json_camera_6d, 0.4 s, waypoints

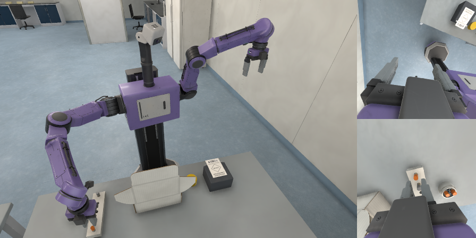R -358 417 751, 0 80 60, -99 9 -11, 26. L 396 -251 988, 0 80 60, -92 24 -32, 94. Base. Camera 867, 0 -80 -60
{"right": {"position": [-0.358, 0.417, 0.751], "rotation": [0.143, 0.596, -0.790, -0.990, 0.089, -0.112], "gripper": 0.026}, "left": {"position": [0.396, -0.251, 0.988], "rotation": [0.399, 0.549, -0.734, -0.917, 0.243, -0.317], "gripper": 0.094}, "base": [0.000, 0.000, 0.000]}

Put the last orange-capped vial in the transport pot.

{"right": {"position": [-0.359, 0.443, 0.770], "rotation": [0.141, 0.595, -0.792, -0.990, 0.088, -0.110], "gripper": 0.026}, "left": {"position": [0.397, -0.251, 0.988], "rotation": [0.399, 0.549, -0.734, -0.917, 0.242, -0.317], "gripper": 0.094}, "base": [0.000, 0.000, 0.000]}
